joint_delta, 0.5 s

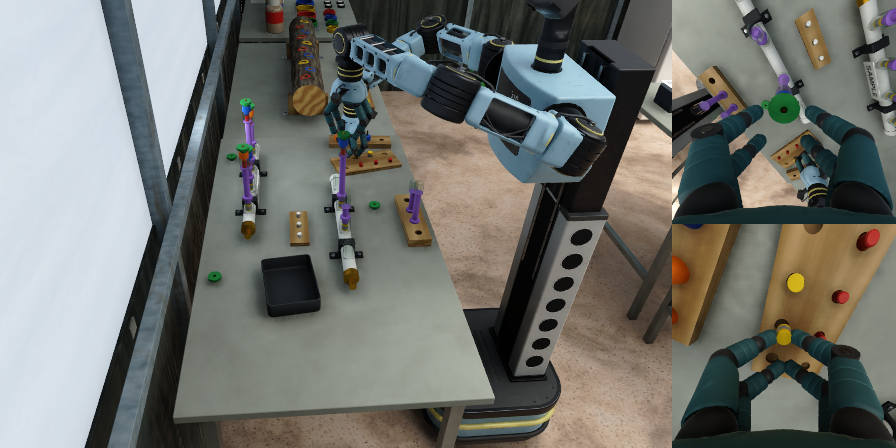R joints 90 70 -111 102 -94 70 93, 445 -354 42, 0 0 -100, -51 86 1, 10, tips 19 -13 130, 19 13 130, -19 6 127, -19 -5 127. L joints 112 -4 -100 59 -66 91 32, 493 -71 273, 0 0 -100, 87 -49 0, 42, tips 18 29 131, 19 -29 131, -19 -28 131, -19 27 131. Torso joints 693. Base. Camera 637 1142 904, -8 -79 -61, -100 8 2

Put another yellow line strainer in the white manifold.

R545377519499537550499490t500504499i500492498m500502501r500498501 L494504499651515393793487t500493499i500511498m500509498r500492498
